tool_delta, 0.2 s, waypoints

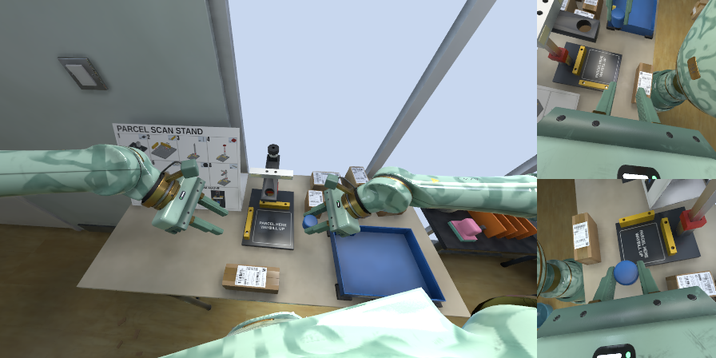R 111 447 226, -64 77 4, 7 0 100, 36. L -112 372 192, 64 77 -4, -9 2 -100, 35. Base. Head -12 49. Camera 592, 0 76 65, 100 0 0

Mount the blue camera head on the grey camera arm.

R552518478500501499464 L500500500499500498500 B500500500 E501500
